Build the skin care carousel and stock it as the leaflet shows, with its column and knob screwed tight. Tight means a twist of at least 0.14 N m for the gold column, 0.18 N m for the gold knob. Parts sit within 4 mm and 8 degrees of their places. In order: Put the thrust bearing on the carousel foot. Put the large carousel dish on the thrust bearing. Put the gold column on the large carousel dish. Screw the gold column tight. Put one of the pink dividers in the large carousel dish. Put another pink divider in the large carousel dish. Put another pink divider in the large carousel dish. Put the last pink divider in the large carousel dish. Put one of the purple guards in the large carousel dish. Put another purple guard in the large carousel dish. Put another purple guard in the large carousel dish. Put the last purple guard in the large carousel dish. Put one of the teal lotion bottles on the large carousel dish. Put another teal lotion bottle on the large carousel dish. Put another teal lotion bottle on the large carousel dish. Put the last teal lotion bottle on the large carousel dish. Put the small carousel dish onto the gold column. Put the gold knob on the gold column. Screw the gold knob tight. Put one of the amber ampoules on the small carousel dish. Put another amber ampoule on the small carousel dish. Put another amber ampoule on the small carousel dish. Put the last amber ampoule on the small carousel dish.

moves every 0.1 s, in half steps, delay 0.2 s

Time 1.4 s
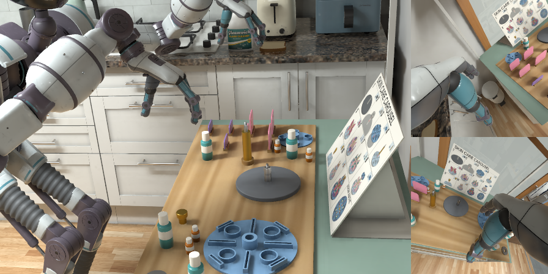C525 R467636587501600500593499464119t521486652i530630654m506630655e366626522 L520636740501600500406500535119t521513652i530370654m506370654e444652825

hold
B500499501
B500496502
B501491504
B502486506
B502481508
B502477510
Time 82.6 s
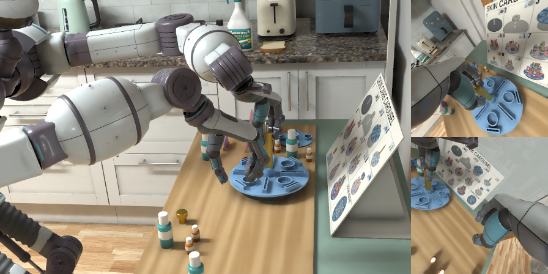C525 R506649525500600500599500515038t521529653i534587655m509587655e382608464 L530661597502600500446501416029t521467653i533417654m509417655e470612681

hold
hold
L500500500500502500500m501502500e500488500
L500500500500504500500t500496501i500504501m501505500e497478505
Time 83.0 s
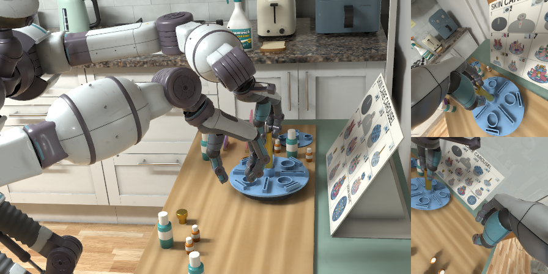C525 R506649525500600500599500515038t521529653i534587655m509587655e382608464 L530660597501600501447502415029t521467653i533417654m509417655e470610678

L499498503500504500500m500505500e497478509
L499498503498504501500t500496500i500505500m500505500e498480507
L498502501498504501500t500499499i500502499m500502499e498484507
L499498498500512500500t501491497i500505498m500504498e497476509
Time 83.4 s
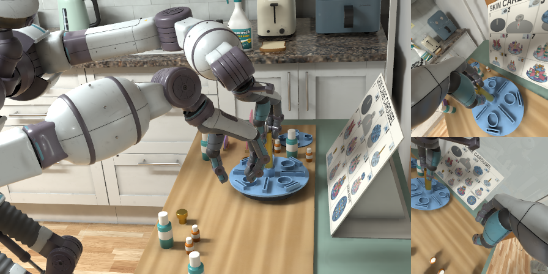C525 R506649525500600500599500515038t521529653i534587655m509587655e382608464 L530660597501600501445502416023t521464654i533420655m509421655e470606679

L499500498500544500500t502482495i499509497m499508496
L500500500500578500500t502479494i499510497m499510496e493484580
L501498502498598501500t503477492i498512496m499513494e489486601
L501498502498600501500t503474491i498513496m499514494
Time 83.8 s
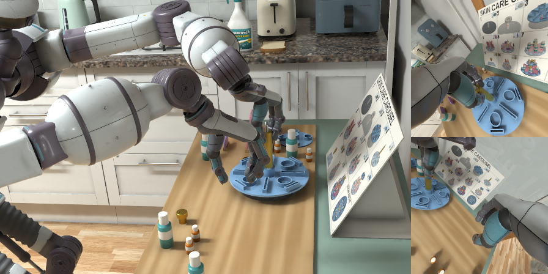C525 R506649525500600500599500515038t521529653i534587655m509587655e382608464 L529661597501600502428502430016t521460652i534423654m509422654e469603683

L500498500498600501500t504471488i498515495m499515493e483504607
L502496499496600499500t504467486i497516494m500516492
L502496499496598499500t504469487m500516493e480522591
L502496499496594501500t504471488i497513495m500515493
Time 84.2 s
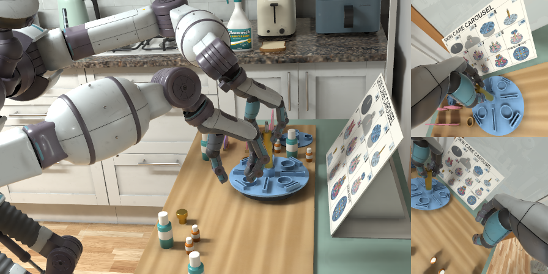C525 R506649525500600500599500515038t521529653i534587655m509587655e382608464 L529661597501600503400501495014t521459652i534425654m508423654e466601703

L504496499496586501500t503472490m499514494e486524553
L504496499496580501500t503475491i498512496m500513494
L503496497496576501500t502476492i498510497m500511495
L503496497496574501500t502478492
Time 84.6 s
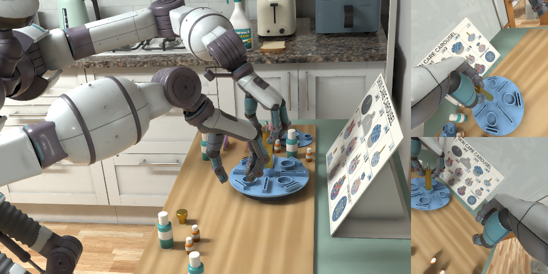C525 R506649525500600500599500515038t521529653i534587655m509587655e382608464 L529661598501600503418500557015t522459652i533425654m508424654e463606717

L503496497496574501500t502479493i499509497m500510496e503536497
L503494497498574501500t501481493i499508497m500509496e513554475
L504494494498578501500e516588454
L503496495499580503500e519608430
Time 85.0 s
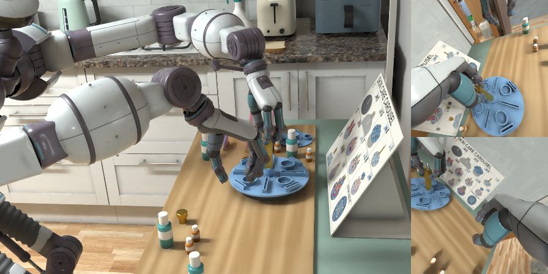C525 R506649525500600500599500515038t521529653i534587655m509587655e382608464 L529661598502600502459499591015t522460652i534425654m508424654e462613720

L503496497499588503500t501477492i498509497m500509496e521582406
L503498495499592503500t501473490i498510496m500511495
L500496494501564502500t501473490i498512496
L500496494
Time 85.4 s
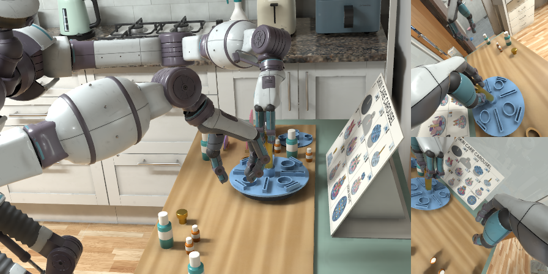C525 R506649525500600500599500515038t521529653i534587655m509587655e382608464 L529661598502600501519499598015t523460652i534425654m508424654e466631708

Lt500473490
L499496496501500502500
L500500500500500500500
hold
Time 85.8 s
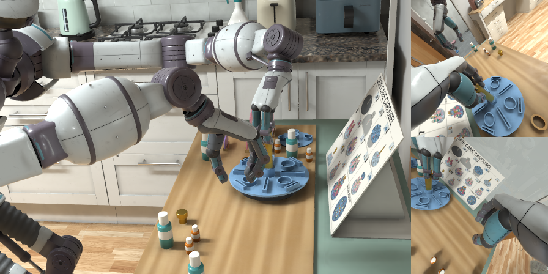C525 R506649525500600500599500515038t521529653i534587655m509587655e382608464 L530661598502600501538499593015t523460652i534425654m508424654e468632699

hold
hold
L500500500500500500500
hold
hold
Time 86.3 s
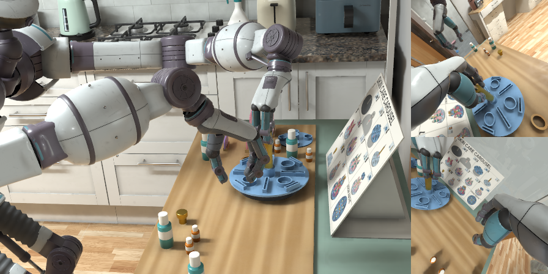C525 R506649525500600500599500515038t521529653i534587655m509587655e382608464 L530661598502600501538498593015t522460652i534425654m509424654e468632699

hold
Lt500475491
L501500497t500487496i498506498m500506498
L500496494501498502500t501500500i500501500m500501500
L500496494501496504500t500501500i500499500m500499500
L500496494501494504500
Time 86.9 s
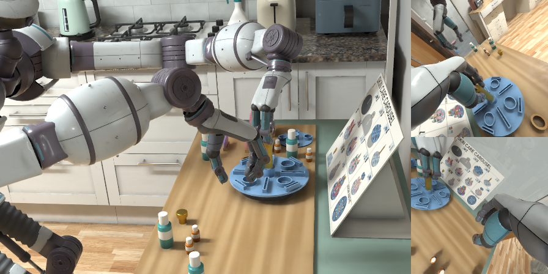C525 R506649525500600500599500515038t521529653i534587655m509587655e382608464 L530661598503600501538499593015t522460652i534425654m509424654e468632699

L501498496501474502500t500499500i500499500m500498500
L499498498502440499500t499499499i500498500m500498500
L498498501500418500500t499500499i500496500m500496500e483492582
L496498499497412499500
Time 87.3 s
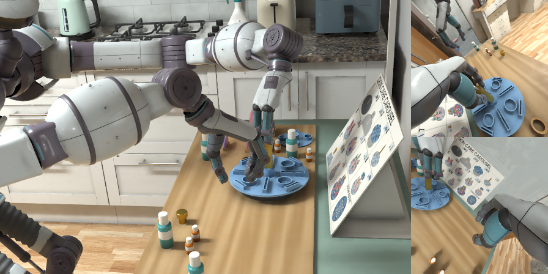C525 R507649525500600500599500515038t521529653i534587655m509587655e382608464 L530661597500600502530498596021t523465653i534424654m509423654e468632700

L497496499497414499500t501499499
L497498497499418498500
L499500498499420498500e492492526
L499502498499418498500
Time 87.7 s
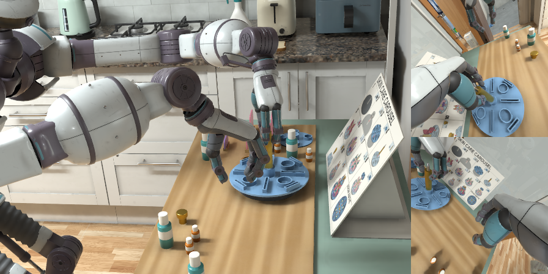C525 R506649525500600500599500515038t521529653i534587655m509587655e382608464 L529661597500600502470498595025t521465652i534420654m509419654e464629714

L499500498499416498500
L499500498501414497500t501498500
L499500498501408497500
L499502498504400499500e519480437
